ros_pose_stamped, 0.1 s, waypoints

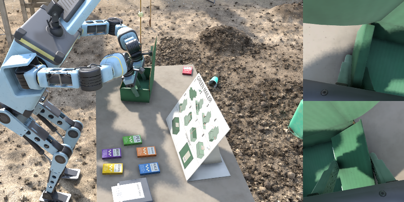R 548 -4 861, 36 13 -92, 1 -99 -14, 59. L 553 207 818, 32 2 -95, 2 -100 -1, 9. Base. Camera 817 -1610 1948, -10 81 -58, 99 13 1
right_pose: {position: {x: 0.5482, y: -0.0041, z: 0.8611}, orientation: {x: -0.981, y: 0.010, z: -0.183, w: 0.068}}
right_gripper: {position: 0.0594}
left_pose: {position: {x: 0.5527, y: 0.2066, z: 0.8176}, orientation: {x: -0.987, y: -0.008, z: -0.160, w: 0.006}}
left_gripper: {position: 0.0092}
base: {forward: 0.0000, left: 0.0000, turn_left: 0.000}

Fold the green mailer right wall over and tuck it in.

right_pose: {position: {x: 0.5500, y: -0.0097, z: 0.8417}, orientation: {x: -0.984, y: 0.004, z: -0.176, w: 0.035}}
right_gripper: {position: 0.0505}
left_pose: {position: {x: 0.5523, y: 0.2035, z: 0.8041}, orientation: {x: -0.987, y: -0.004, z: -0.163, w: 0.004}}
left_gripper: {position: 0.0049}
base: {forward: 0.0000, left: -0.0001, turn_left: 0.000}
